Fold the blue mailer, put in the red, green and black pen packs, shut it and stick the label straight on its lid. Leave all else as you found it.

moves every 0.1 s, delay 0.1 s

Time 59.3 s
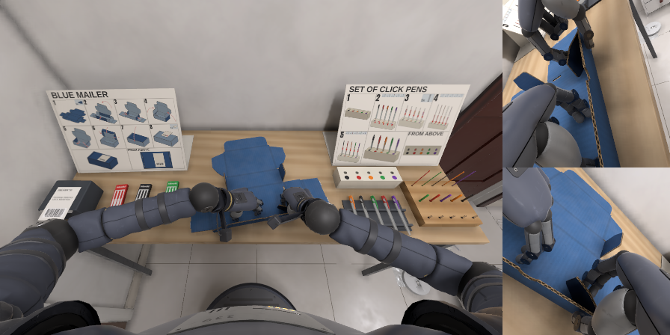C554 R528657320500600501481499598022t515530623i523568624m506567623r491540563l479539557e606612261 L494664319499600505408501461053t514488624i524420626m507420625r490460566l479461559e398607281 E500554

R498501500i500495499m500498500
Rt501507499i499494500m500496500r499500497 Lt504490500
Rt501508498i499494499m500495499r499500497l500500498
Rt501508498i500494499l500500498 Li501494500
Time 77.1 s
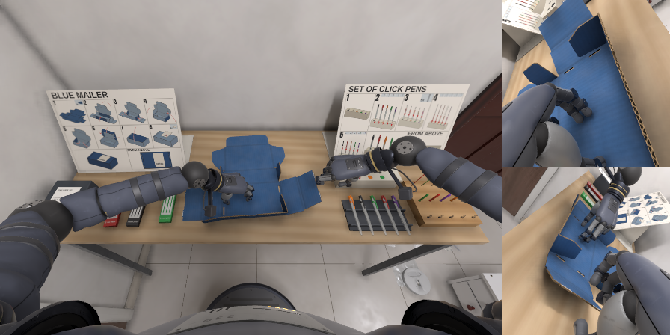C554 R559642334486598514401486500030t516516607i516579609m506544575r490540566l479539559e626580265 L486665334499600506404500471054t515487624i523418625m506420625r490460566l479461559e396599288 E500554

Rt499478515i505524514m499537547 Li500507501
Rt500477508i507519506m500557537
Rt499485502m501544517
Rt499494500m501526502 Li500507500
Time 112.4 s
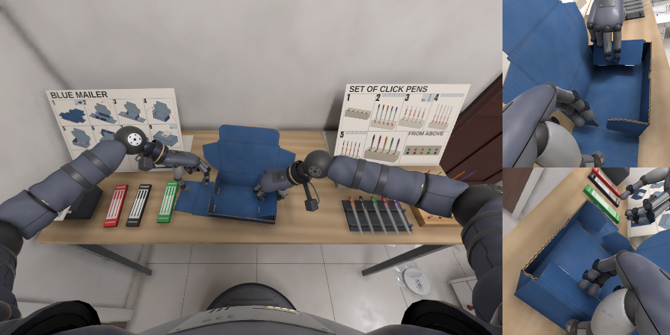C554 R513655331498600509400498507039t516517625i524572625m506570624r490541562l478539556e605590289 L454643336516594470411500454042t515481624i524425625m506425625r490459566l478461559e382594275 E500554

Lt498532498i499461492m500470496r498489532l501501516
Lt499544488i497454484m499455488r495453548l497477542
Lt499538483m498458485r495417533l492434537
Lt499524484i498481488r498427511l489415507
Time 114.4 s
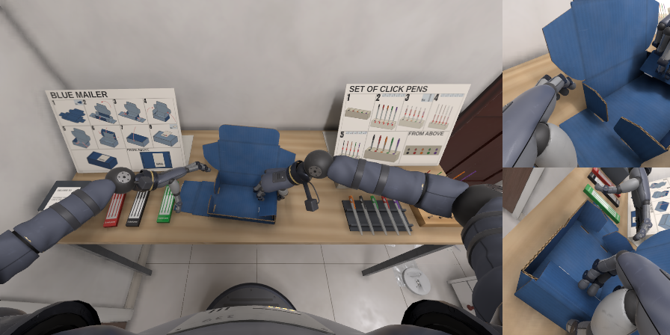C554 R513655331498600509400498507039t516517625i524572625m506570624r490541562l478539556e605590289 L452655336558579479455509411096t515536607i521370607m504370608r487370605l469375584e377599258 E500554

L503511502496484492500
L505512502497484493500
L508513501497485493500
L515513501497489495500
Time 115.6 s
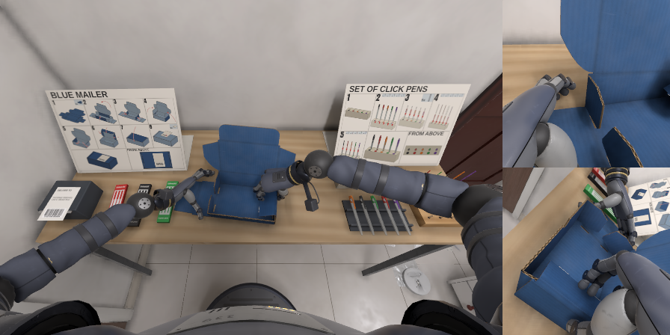C554 R514655331498600509400498507039t516517625i524572625m506570624r490541562l478539556e605590290 L462664337573568495487507401096t515536607i521370607m504370608r487370605l469375584e381606254 E500554

L514501500
L514502500
L514501500
L513501500
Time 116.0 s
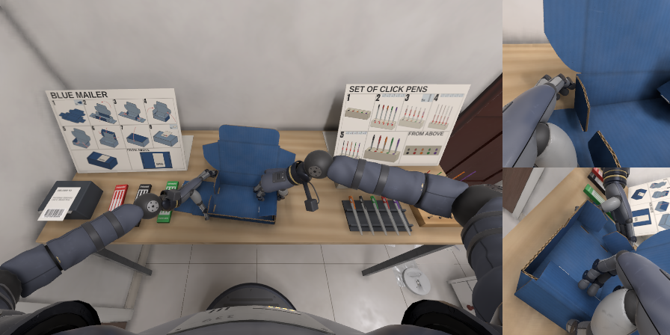C554 R513655331498600509400498507039t516517625i524572625m506570624r490541562l478539556e605590289 L468664337573568495487507401096t515536606i521370607m504370608r487370605l469375584e382606256 E500554

L509501500
Lt503500500
L504501501t504500500
Lt505500500i501501501
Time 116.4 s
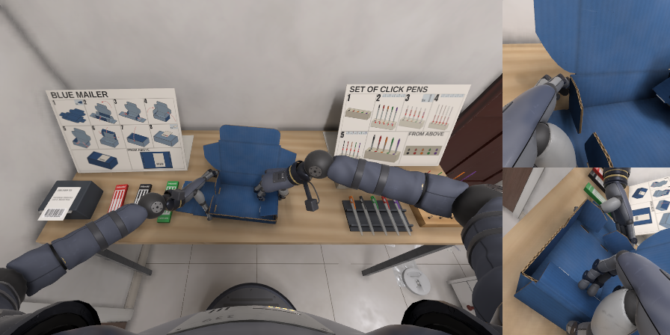C554 R514655331499600509400499507040t516516625i523572625m506570624r490541562l478539556e606590289 L470664336573568495487507401096t511537606i520369606m504370608r487370605l469375584e384607257 E500554

R503507499 Lt505496504m500504503r500503503l501502503
R503506497500503498500 Lt504495505i501504503m500502501r500506505l501504505
R504505494500506499500 L504501500
R503503491499508499500 Ll501503503
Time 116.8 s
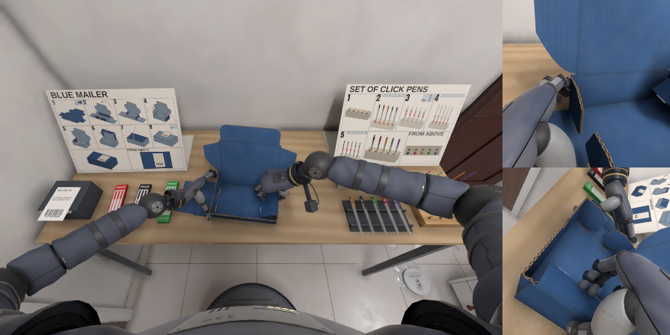C554 R514656330500600509401499510040t514516625i523572625m506571624r490541562l478539556e606590289 L470664336573568495486507401096t512536606i520370607m504372610r487374608l470378587e384607257 E500554

R502502490499508499500 L503502499t503494504i500503502
R501501493r500500499 L502501500500499500500t503493505i500503502
R500501497500502499500t504513498l501501499 Lt503492506i500503502m500501501
Rt504514498m500499500r500500498l501501498
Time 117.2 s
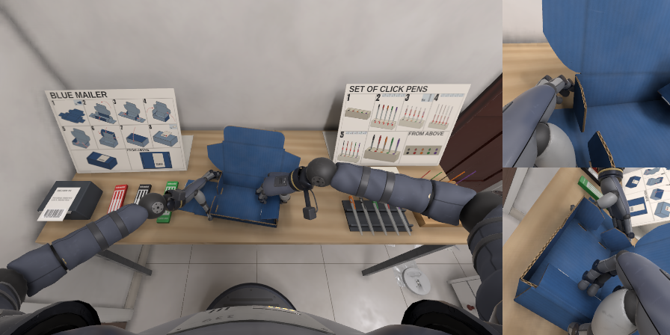C554 R515655327501600509402499518040t513516625i523571625m506571624r490541562l478539556e608590286 L470664336573568494486506401096t511535607i521374609m504372609r487375610l471380589e384607257 E500554

Rt504515498i500497499m500498500r500501498 L501502501t504491506i500503502m500502501r500501501l500500501
Rt504517497r500501497l500501498 Lt504490507i500504503m500502502
Rt504518497i500496499m500497499l500501498 L501502500t504489507i500505503m500503501r500501501l500501501
Rr500501497 L502502500t503489508i500505503m500502501r500501501
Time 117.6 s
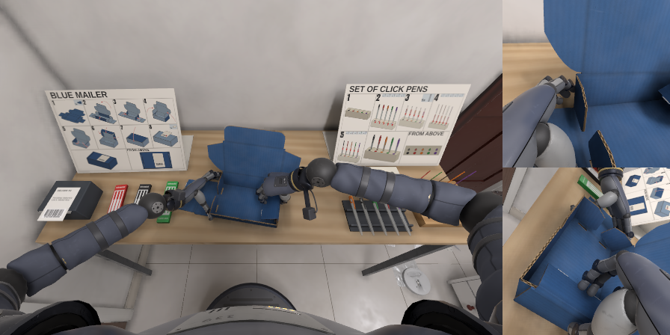C554 R515655327501600509402500519040t513516625i524571625m506570624r490542559l479541554e608590286 L470664336573568494486506401096t512533609i521374610m504374611r487376611l471380589e384607257 E500554

Rl500500498 Lt503487508i500506503m500503501r500502501l501501501
Rt505518497i499496499 Lt503487508i500507504
Lt504490506i500506503m500501501
L503502500t504495503i500503502m500498500l500501501
Lt505497502
Li500502502
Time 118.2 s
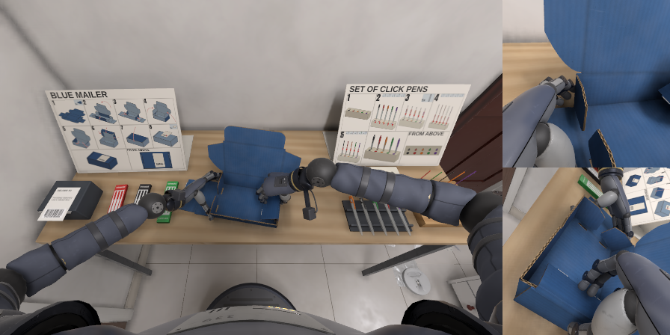C554 R515656327501600509402500519039t514516625i523570625m506570624r490543557l478541552e608590286 L470664335573568494486506401096t511532610i521374610m504376612r487378612l471382591e384607256 E500554

Lt504495504i500503502r500500501
Rt505519497m499497500r499501499l500501499 Lt504493505i500504502
Lm500501500
Rt504515498i500497500 Lt504494504r500501500
R500500499501501503500t501505500i500499500m500499500r500499500l500499500 Lt504495504i501503502
R501499499501502507500t500499500i500501500m501501500r501499501l500499501 Lm500499500
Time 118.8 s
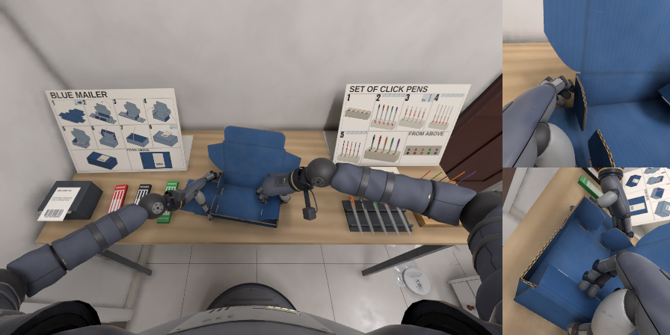C554 R515655327501600509402499519039t514515625i523570625m506570624r490543556l478542551e608590286 L470664335573568494486506401096t511533609i520374610m504376612r487379612l471382591e384607256 E500554

R502499499501502509500 L503501500
R503498499502502509500
R504498499502503509500i500501500 L502501500i500503502
R503499499502503509500t503508500r499498509l501498508
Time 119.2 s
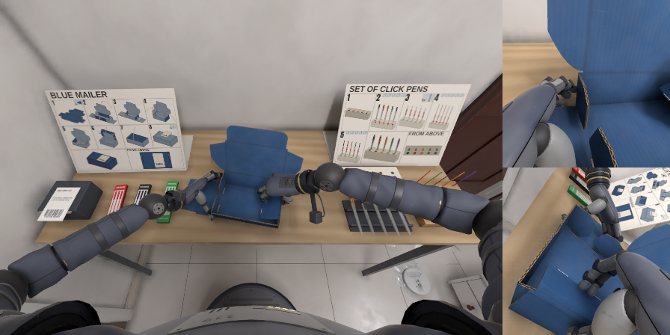C554 R516654327489599511403487521046t512510625i523571625m507571624r491542557l478541552e611590282 L471664335573568494486506401096t512531611i521375611m504375612r487379612l471382591e384608256 E500554

R503499499502502509500t503513499i500498500m499498500r499498507l501498506 L502500500t503496503m500501501r500500501l500501501
R503499499502502508500t503518498i500495499m499495499r499499503l501500502 Li500502502r500501501
R502499500t503520497i500494499m499494498r500500497
Rt503517498m500494499
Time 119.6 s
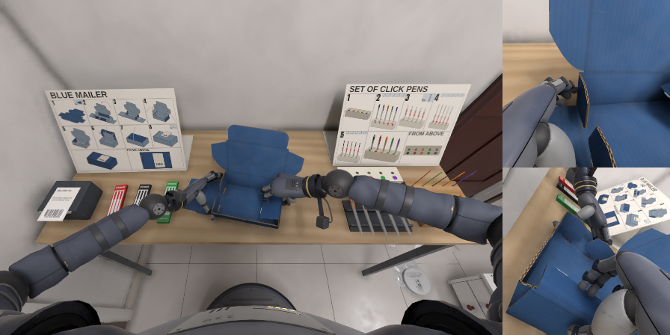C554 R517654327478597514406475524040t513514624i523569624m506569624r490541563l479540556e615590277 L471664335573568495487507401096t512530612i520375612m504376613r487379613l471383592e384608256 E500554

R498500500500500501500t503512499i500499500m500498500r500500497l501501498
R498500500t503509500i500501501m500501501r500501497l500501498
Rt502507500i500503501m500502501
Rt502506500m500503501r500501499
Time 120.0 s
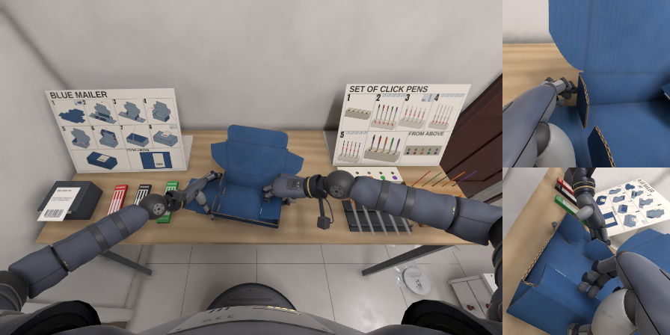C554 R517654327477596515406474524038t513514625i523568625m506567624r490541559l479541553e615590276 L471664335573568495487507401096t512530612i520375612m504376613r487379613l471383592e384608256 E500554

Rt502505499i500502500r500500501l500499501
Rt502504499r500500502l501499502
Ri500501500r500500503
Rt501504500i500501500m500501500r500500503l501499502
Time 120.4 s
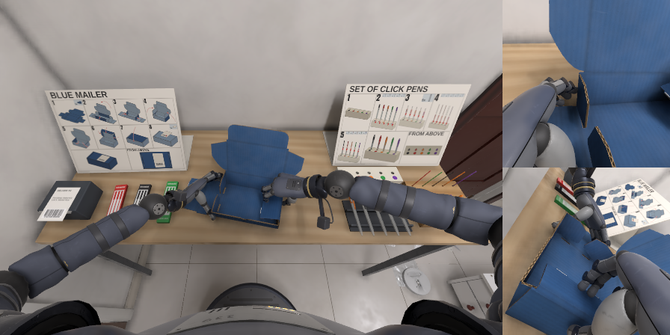C554 R517654327477596515406474524043t513512624i523570625m506570625r490541560l479540554e615590276 L471664335573568495487507401096t512530612i520376612m504376613r487379613l471383592e384608256 E500554

Rt501506500l500499502 L499501500
Rt501507500m501500500 L489498502500500499500
Rt502511500i500498500m500498500r500500499l500500499 L478495504499501497500t503495503i501504502m500502501r500502501l500502502
Ri500497500m500496499r500500497 L474489505498502493500r500501500e494497491
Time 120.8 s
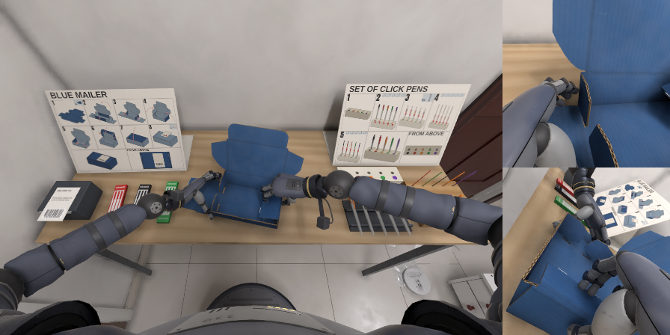C554 R516654327477596515406474524042t513514624i523571625m506571625r490541562l478539557e615590276 L468663336574567494486507401096t514528614i521377613m504376613r487380613l471383592e383607256 E500554

Rt500505500i500498500m500497500l501501498 L479483504498504489500t500496502i500503501m500502501l500501501e504511481
L482479502498505485500t500503498i500498499m500499500e509514483
Rt500502500r500501500 L484477503498505484500t500500501i500502502m500503503r500500501
Ri501500500m500499499r500500501l500500501 L488483502499504488500r500500501
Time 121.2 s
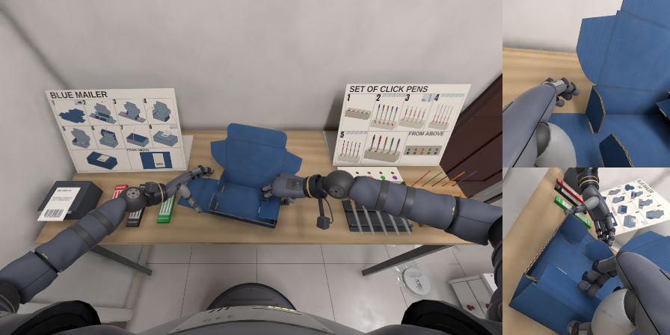C554 R516654327477596515406474524038t514517625i523570625m506570625r490541560l479540554e615590277 L460655337584553488482506402096t515526615i521379614m504377614r488380613l471384594e383608251 E500554

Rr500500502 L495492501t500498501i500501500m499500500
Rt500501499i500501500r500499502l500499502 Lt500486505i500506503m500503501
Rm500499500r500499502l500499502 Lt500500499i500499500m499500500
Rr500500502 Lt500492503i500504502m500504502
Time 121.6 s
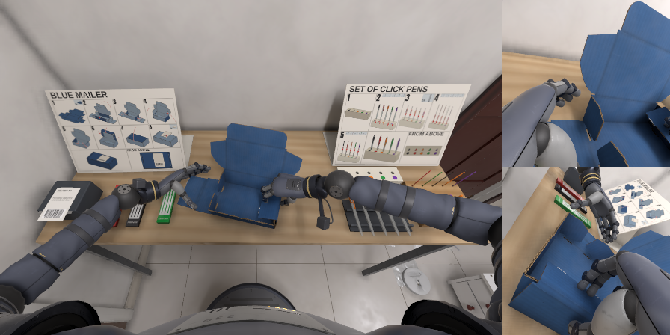C554 R516654327477596515406474524039t514517624i524571625m506570625r490541562l479540556e615590276 L458652337587547485479507402096t515519618i521383616m504380616r488380614l471384594e384610250 E500554

Rt501501500i500499500r500500502l500500501 Lt501486504i500507503m500505502
R500500500l500500501 Lt500503499i500499500m500499500
Lt500510496m500498500
Rr500500501 L500499500
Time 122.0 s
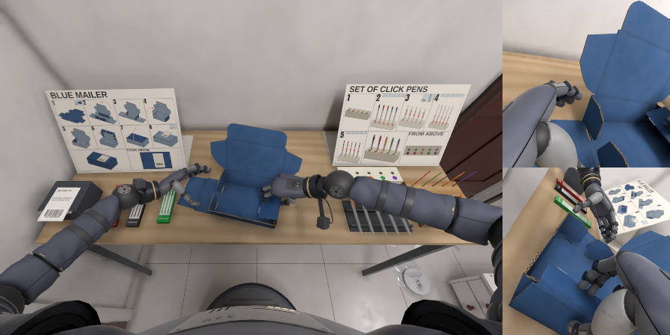C554 R516654327477596515406474524039t514517624i524570625m506570625r490541564l478539558e615590276 L458652337587547485479507402096t515515620i521385618m504382617r488380614l471384594e384610250 E500554

Rl501500501 Lt500506497
R501501499
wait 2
R500500500
hold
L501500499
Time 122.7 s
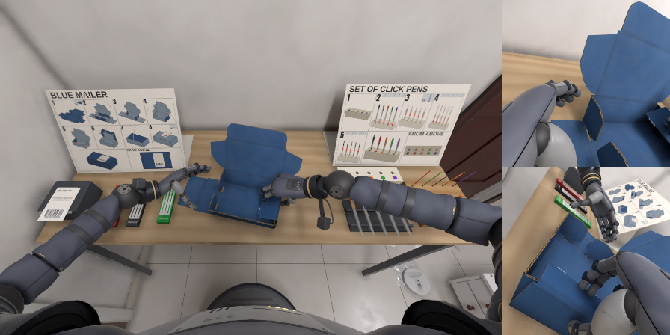C554 R517654327477596515406474524039t515517624i524570625m506570625r490541565l479539559e615590276 L458652337587547485479507402096t515525616i521381616m504381617r488380614l471384594e384610250 E500554

L501499498
hold
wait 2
Li500501500m500501501
Lt500498502i498503502m500515504r500507502l501501500
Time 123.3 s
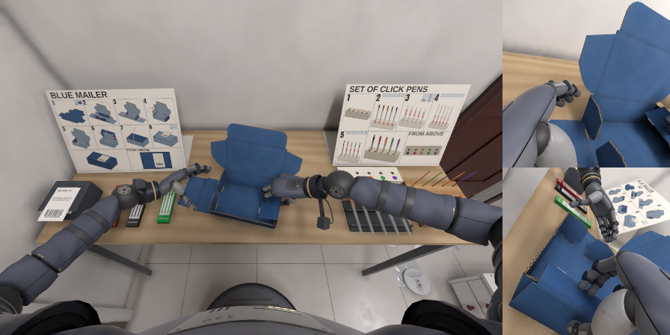C554 R517654327477596515406474524039t515517624i524570625m506570625r490541565l479539559e615590276 L458651337587547485479507402096t515525616i521381616m504381617r488380614l471384594e384609250 E500554

Lt501494504i496507505m500549496r500539503l501518510
Lt500490506i495511506m501567473r501571481l504554509
Lt503490506i496510506m502556459r502568456l507572483
Lm501527465r503538451l506556458
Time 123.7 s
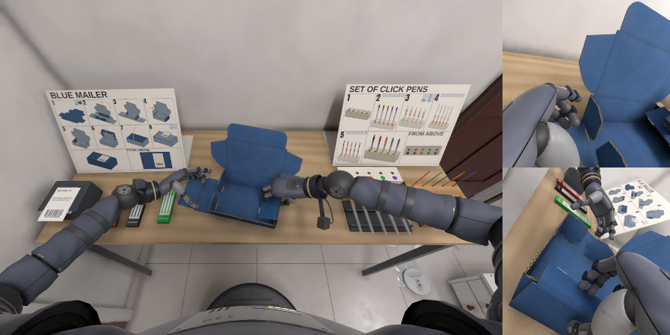C554 R517654327477596515406474524039t515517624i524570625m506570625r490541565l479539559e615590276 L458651337587547485480507402088t515518620i517390622m505440604r487438608l473421606e384609250 E500554

Lt500496502m501509480r502510470l504523460
Lt498498501m501503491l500503478
Ll500500494
Lr500500498l501500497
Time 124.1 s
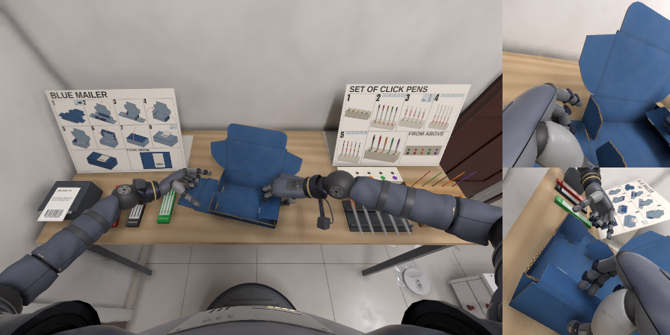C554 R517654327477596515406474524039t515517624i524570625m506570625r490541565l479539559e615590276 L458651337587547485480507402072t516512623i515394623m506457575r490460568l478461562e384609250 E500554

hold
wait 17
L507495503496501495500t500495501i500506502
L514491505492502490500
L518491504492503489500
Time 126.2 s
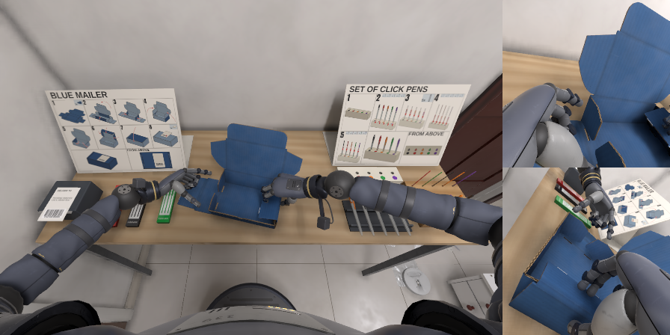C554 R517654327477596515406474524039t515517624i524570625m506570625r490541565l479539559e616590276 L459651337588544484479506402070t516511623i515395624m506457574r490460566l479461560e385610251 E500554

L518493502493503492500
L518498499496501495500
L516503498498500498500
L510503498
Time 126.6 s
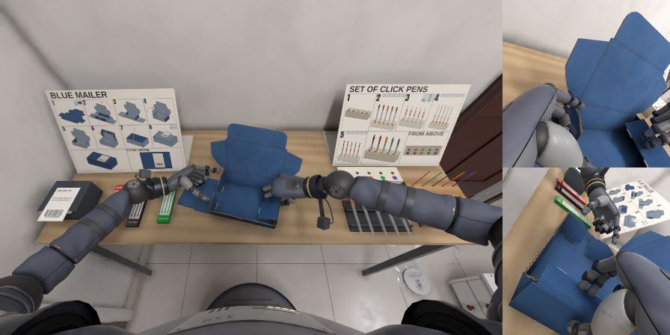C554 R517654326477596515406474524039t515517624i524570625m507570625r490541565l479539559e615590276 L467647338592531477476499403064t516507624i515400625m506457574r490460566l479461560e389613254 E500554

hold
L500500500
hold
L500501500t500498500i500501500
L500507501
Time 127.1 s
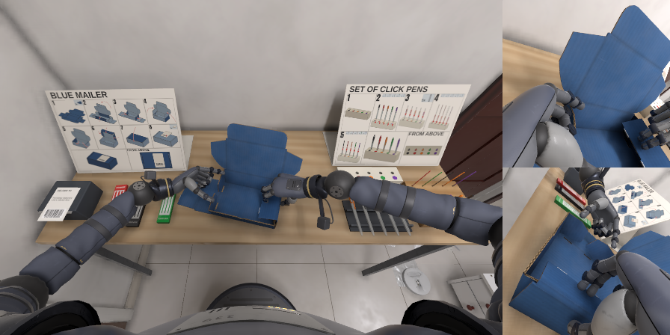C554 R517654327477596515406474524039t515517624i524570625m507570625r490541565l479539559e615590276 L469648338592531477476498403064t516507624i515400625m506457574r490460566l479461560e390614255 E500554

L499512502t500495500i500505500
L499510501t499494500i499505500
Lt499494500i499505500
L500504499t499492501i499508501
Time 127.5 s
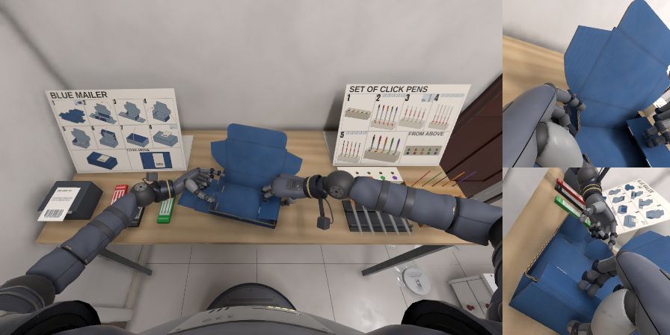C554 R517654327477596515406474524039t515517624i524570625m507570625r490541565l479539559e615590276 L469651338592531477476499403057t516503624i516404625m506457574r490460566l479461560e392615255 E500554

Lt500478501i500522501m500500497r500500497l500500498
L500504499t500470499i500531499
L500504499t500471497i500529497m500500497r500500497l501500497
L500503499t501474493i502526493m500500497r500500497
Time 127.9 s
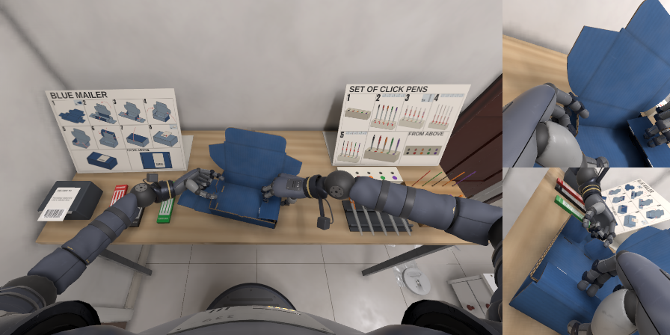C554 R517654327477596515406474524038t515517624i524570625m506570625r490541565l479539559e615590276 L469652338592531477476499403028t516483625i517423626m506457572r490460564l479461558e392615255 E500554

L499503500t499516500i498482500m500500502r500500502l500500502
L500502500t499524502i497470501m500500502r500500502l500500502
Li496464501m500500503r500499503
L500500500500500500500t497516500i497475498m500500503r500500502l500500501
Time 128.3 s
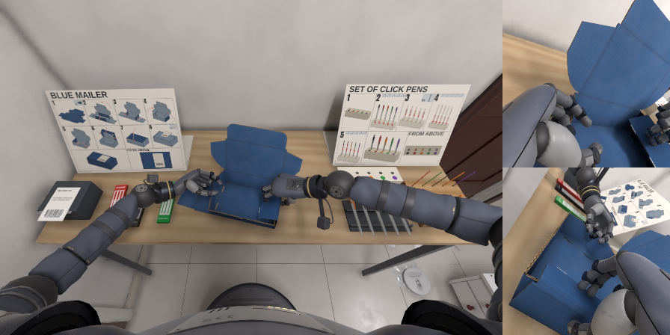C554 R517654327477596515406474524038t515517624i524570625m506570625r490541565l479539559e615590276 L469653338592531477476499403021t517478624i516426625m506457572r490460564l479461559e393616255 E500554

Lt498510500i497481498m500500503
Lt498508500i497488498
Lt498506500i498497499m500499501
Lt497503500i498501500m500499501
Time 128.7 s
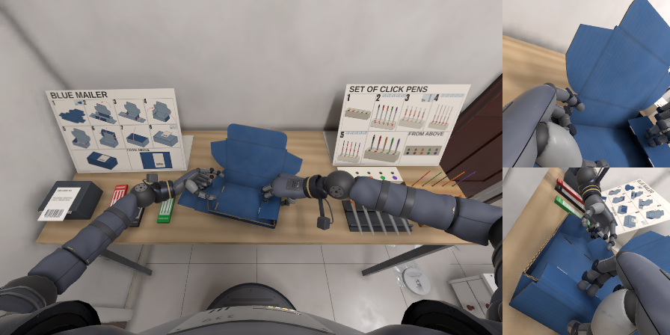C554 R517654327477596515406474524038t515517624i524570625m507570625r490541565l479539559e615590276 L469652338592531477476499403048t516493624i515403624m506457574r490460566l479461560e392616255 E500554

Lt497501500i498504501
Lt497500500i498506501
L500504500t497499500i499507501
L500508499499500500500t497498499i499508500
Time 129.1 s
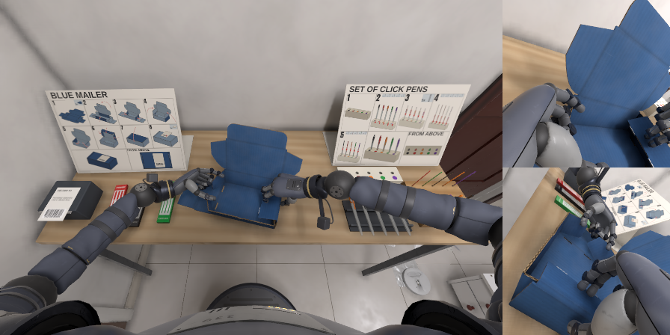C554 R517654327477596515406474524039t515517624i524570625m507570625r490541565l479539559e615590276 L469652339592531477476499403049t515495625i514406625m506456575r490460566l479461560e392616255 E500554

R500501501 L500510498t497497499i499508500m500500499
L501509498i498507500
R500501501m500500501 Lt495499499i498505500
Lt494500500
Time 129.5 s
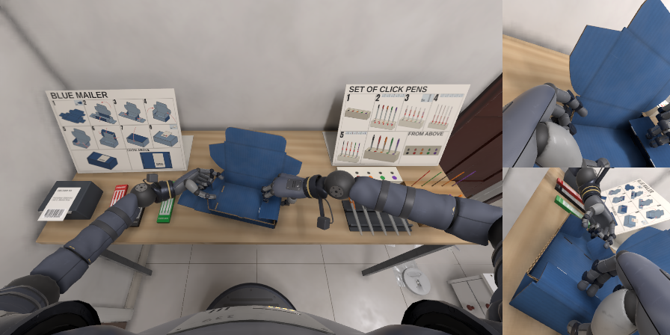C554 R517654327477596515406474524038t515517624i524570625m506570625r490541565l479539559e615590277 L469653339592531477476499403040t518490624i516415625m506456575r490460566l479461560e393616256 E500554

Lt493500500
Lt492501500i497501500
Rm500500499 Lt492502500
Lt492502499i497500500
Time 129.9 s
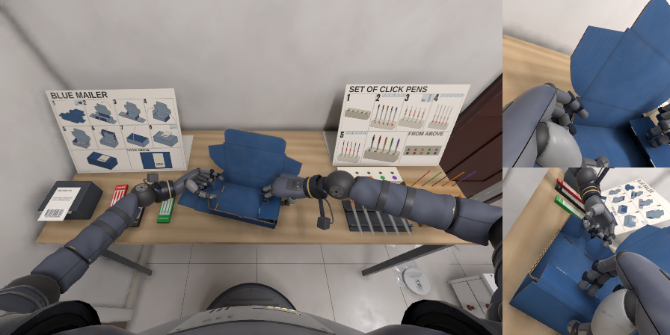C554 R517654327477596515406474524038t515517624i524570625m507570626r490541565l479539559e615590277 L469653339592531477476499403037t517489624i516418625m506456574r490460566l479461560e393616256 E500554

Lt492502499i497499500
Lt492502499
L501508497498500498500t492503499i497498500
L501508497497500495500t491503500
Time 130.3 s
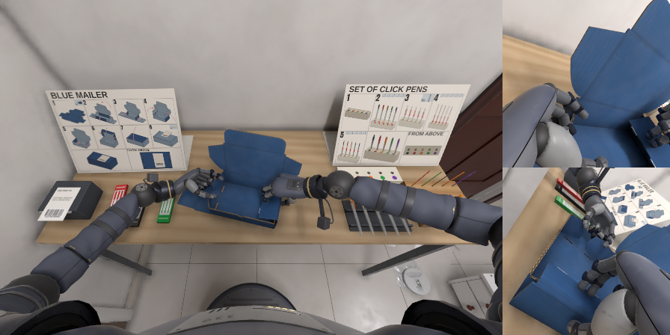C554 R517654327477596515406474524038t515517624i524570625m506570625r490541565l479539559e615590277 L469653339592531477476499403037t516489624i515418626m506456574r490460566l479461560e393616256 E500554

L502508497497500493500
L502509496497500493500
L503509496497500492500
L503509496498500492500t493501499i498500499
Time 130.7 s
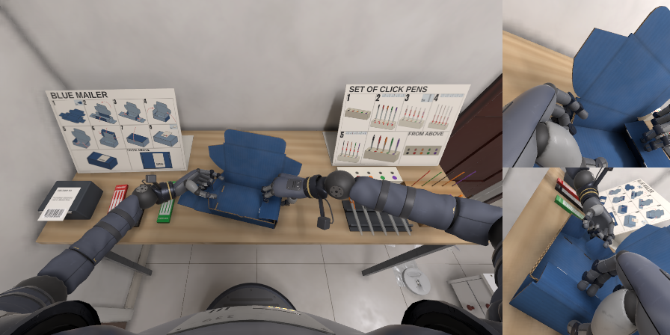C554 R517654327477596515406474524038t515517624i524570625m506570625r490541565l479539559e615590277 L469652339595522477476499403037t516489625i515417626m506456574r490460566l479461560e396618255 E500554

L502510496498500495500t498497499i500504499
L502511496t498499500i500501500
L502511497t499484497i501515498m500500498r500500498l500500499
L502510497t498474494i501526495m500500497r500500497l501500497
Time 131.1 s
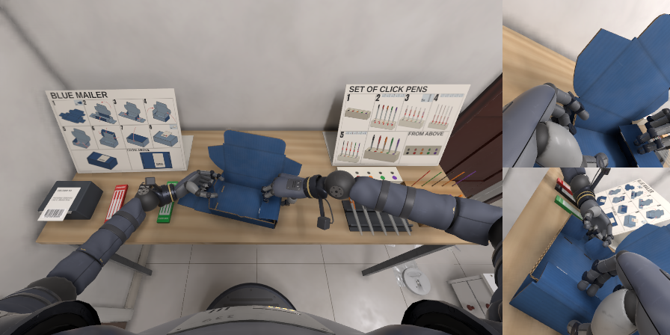C554 R517654327477596515406474524038t515517624i524570625m507570625r490541565l479539559e615590277 L470653339596514476476499403031t519484625i517421625m506456574r490460566l479461560e399620255 E500554

L501510497t497478495m500500497
L501508498t497496499i499506499m500500497r500500497l501499497
Lt497509503i498493502m500500497r500500497l501500497
L500507498t497515504i497485504m500500497
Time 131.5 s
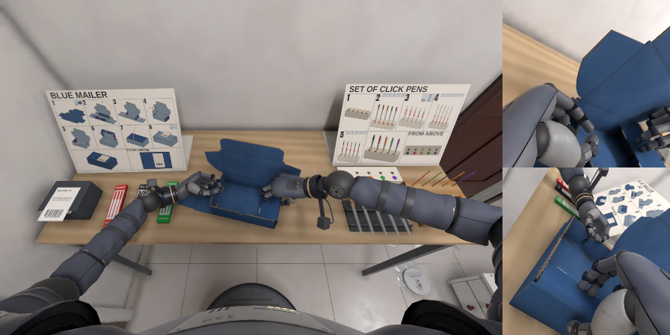C554 R517654327477596515406474524038t515517624i524570625m507570625r490541565l479539559e615590277 L470654338596514476476499403000t518461620i518445621m506456571r490460563l479461557e400621255 E500554

Lt496515503i497484503m500500497r500500497l500500498
Lt496514502i498485502m500500497l500499498
Lt496512501i498486502r499499499l500499499
Lt495510501m500500501l500499501
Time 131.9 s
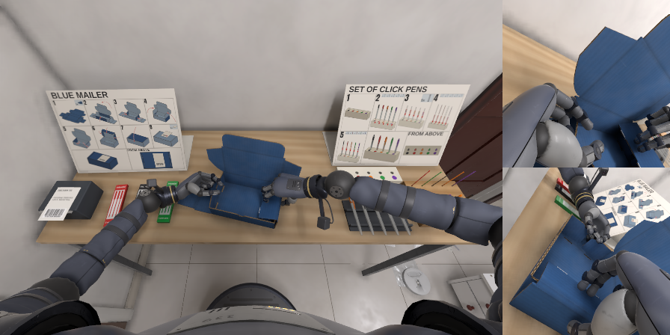C554 R517654327477596515406474524039t515517624i524570625m507570625r490541565l479539559e615590277 L470653338596514476476500403010t520471623i518437623m506456567r491460560l479460554e400621255 E500554

Lt494509501i497489502m500500502r500499502l500500502
Lm500500503l500501502
Li497490501m500500503r500500503l500501502
Lt494507500l500501502
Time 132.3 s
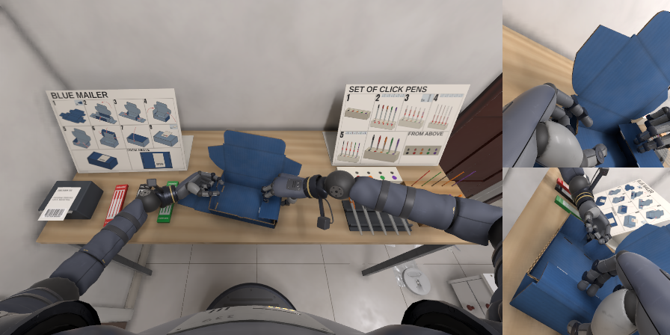C554 R517654327477596515406474524039t515517624i524570625m507570625r490541565l479539559e615590277 L470653339596514476476500403017t522476624i518433625m506456568r490459561l479460555e400621255 E500554

Lt494499500i497497500m500500502r500500502
L500513499499500501500t494488498i498509498
L500515499500500502500t496477494i500520494m500500499r500500499l501499499
L501515499501500502500t497471490i502525490m500500497r500500497l501499498
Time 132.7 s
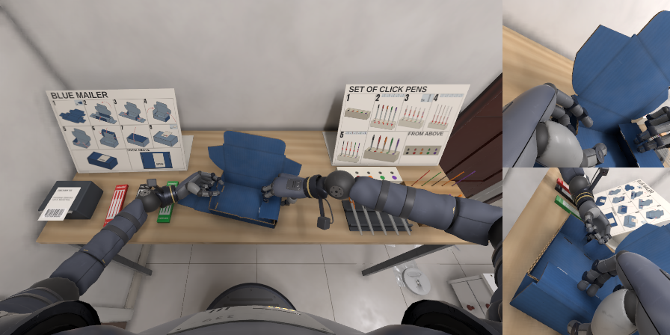C554 R517654327477596515406474524039t515517624i524570625m507570625r490541565l479539559e615590277 L470653338596514476476500403010t522472623i518437624m506456571r490459563l478461557e400621255 E500554

L501514499501500502500t497482493i501514494
L500513499t499478490i502516492m500500497r500500497l500500498
Lt499476488i503516491m500500497r500500497l500500498
Lt498475488i503518490m500500497l500499498
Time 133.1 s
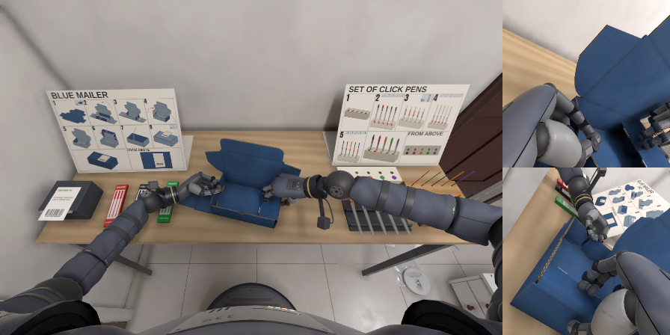C554 R517654327477596515406474524039t515517624i524570625m507570625r490541565l479539559e615590278 L471655339596517477476503403000t521459621i518451620m506456568r490459560l479460555e401622256 E500554

Lt498474487i503519489m500500497r500499497l500499498
L500511501t498473487i503520489l500499498
Lm500499498
L500512500t499472486i503521488r499499499l500499499
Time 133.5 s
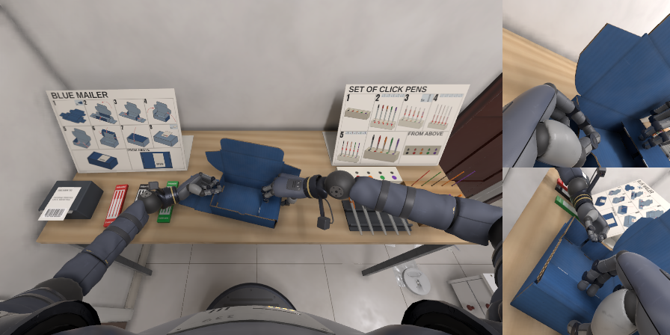C554 R517654327477596515406474524039t515517624i524570625m507570625r490541565l479539559e615590277 L471655339596517477476503403000t521459622i518451621m506456564r490459557l478459552e401622256 E500554

Lt499472486
Lt499474487i503520489r499499499
Lt499475488i503519489
Lt498477489i502518490
Lt498478490i502517491r500499500
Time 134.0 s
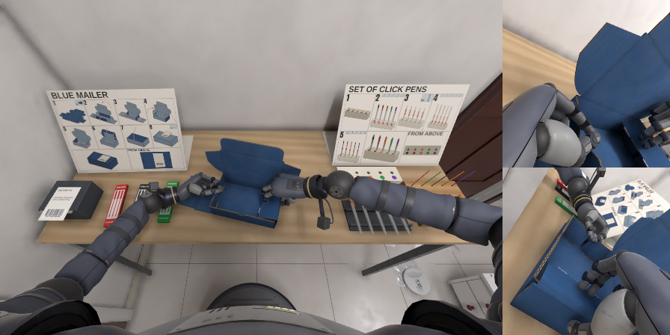C554 R517654327477596515406474524039t515517624i524570625m507570625r490541565l479539559e615590277 L471655338596517477476504403000t521459622i518450622m506455563r490458556l478458551e401622256 E500554

Lt498480491i502515492
Lt497481492i501514493
Lt497483493i501512494
R500504502499502498500t501506500i500498500m500497500 Li501512495
R501508501499506495500t501508499i500497499r500500498l500500498 Lt496485494i500511495
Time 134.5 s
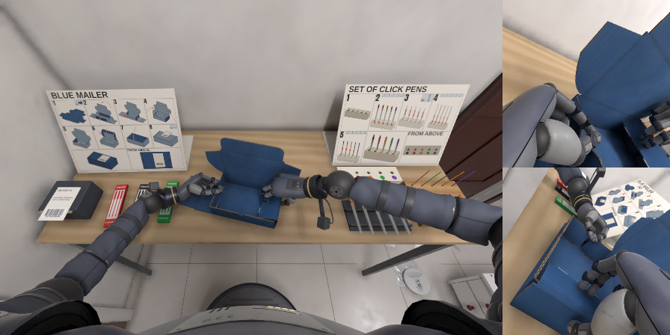C554 R517654327477596515406474524038t515517624i524570625m507570625r490541565l479539559e615590277 L471656338596517477476503403000t521459623i519450623m506455563r490457556l478458551e401622255 E500554

R501509500497505491500i500496499m500496499 Lt496486494
R500506501496503487500t500506499i499496499m500495499 L500509500t495487495i498510495
R499505502496501486500i499496500 Lt495489496i498508496
R500505503496500487500 Lt495490497i498507497
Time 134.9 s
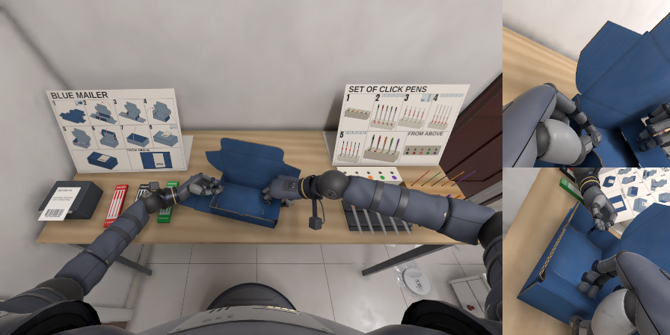C554 R518656327492599512405489531029t515523623i523567624m507567624r490541563l479539557e613592278 L471656338596517476476503403000t521458623i520449623m506455563r490457556l478458551e401622256 E500554

R502504502497500491500t501504500i500498500 Lt496490497i499506498
R502504502 Lt496491497i499505498
Lt496492497
Lt496494498i499502499
